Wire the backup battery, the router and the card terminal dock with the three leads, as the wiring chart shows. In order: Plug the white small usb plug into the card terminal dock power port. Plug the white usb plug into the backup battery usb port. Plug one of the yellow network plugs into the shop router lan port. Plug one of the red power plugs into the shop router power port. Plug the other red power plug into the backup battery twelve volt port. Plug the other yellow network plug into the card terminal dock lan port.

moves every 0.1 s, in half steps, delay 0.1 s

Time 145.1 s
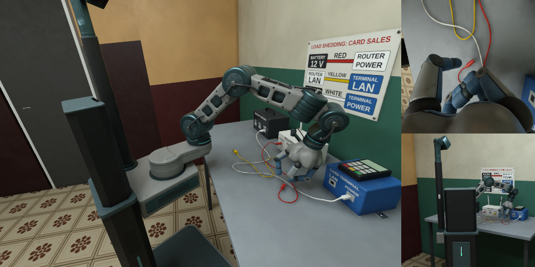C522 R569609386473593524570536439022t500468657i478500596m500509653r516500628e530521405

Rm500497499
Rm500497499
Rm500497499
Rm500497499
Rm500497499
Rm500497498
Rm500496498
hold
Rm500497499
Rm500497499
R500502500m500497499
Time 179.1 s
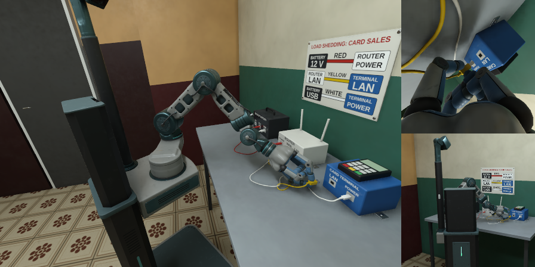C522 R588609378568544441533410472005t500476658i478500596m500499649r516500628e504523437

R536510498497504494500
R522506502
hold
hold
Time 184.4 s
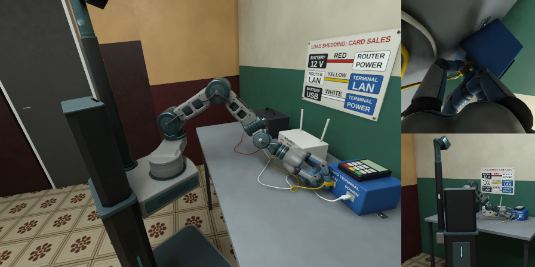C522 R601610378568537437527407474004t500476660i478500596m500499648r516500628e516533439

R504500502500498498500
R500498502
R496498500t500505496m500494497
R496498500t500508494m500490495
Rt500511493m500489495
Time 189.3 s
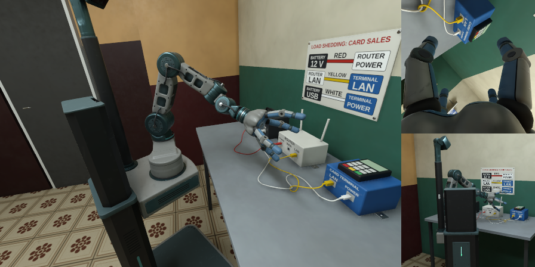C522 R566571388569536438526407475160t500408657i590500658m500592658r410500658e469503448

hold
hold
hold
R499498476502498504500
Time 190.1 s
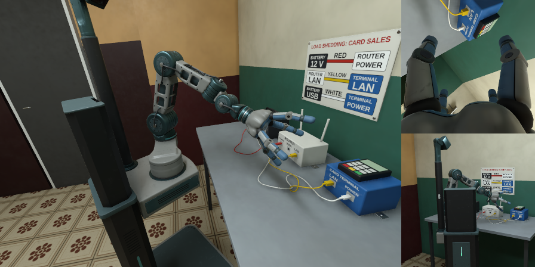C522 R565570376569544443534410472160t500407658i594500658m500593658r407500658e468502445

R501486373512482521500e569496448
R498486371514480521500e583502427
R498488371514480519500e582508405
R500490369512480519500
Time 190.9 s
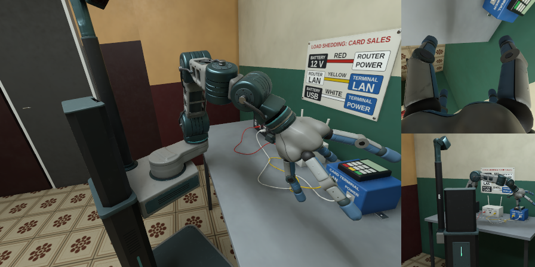C522 R565566324562573471567432470160t500407658i594500658m500593658r407500657e494507408

R497496420507490511500
R500496460
R498498484500498500500
hold
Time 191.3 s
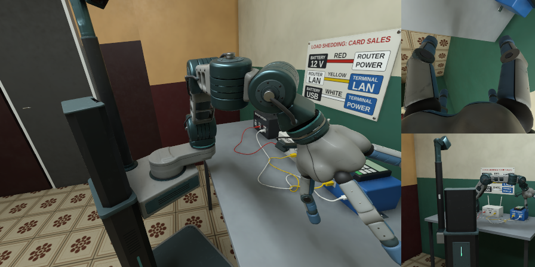C522 R564565310558579479573438472160t500407658i594500658m500593658r407500657e500512386

R500500502
hold
hold
hold
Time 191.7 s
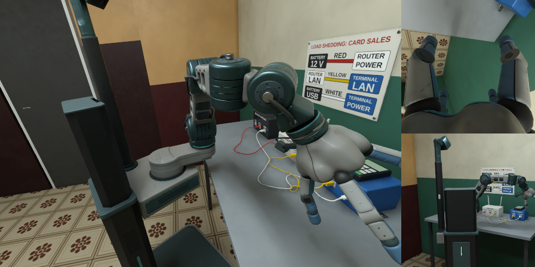C522 R564565310558578478573438472160t500407658i594500658m500593658r407500657e500512386

hold
hold
hold
hold
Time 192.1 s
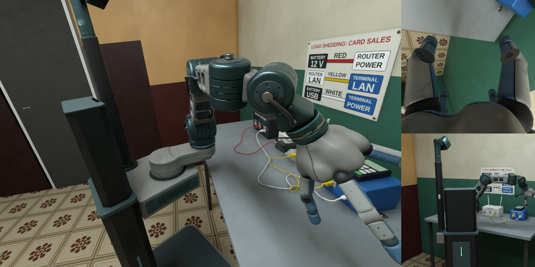C522 R564565310559578478573438472160t500407658i594500658m500593658r407500657e500512386

hold
hold
hold
hold
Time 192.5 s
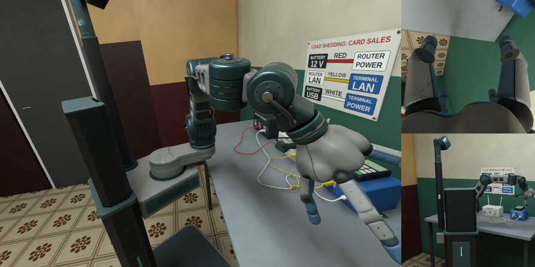C522 R564565310559578478573438472160t500407658i594500658m500593658r407500657e500512386

done
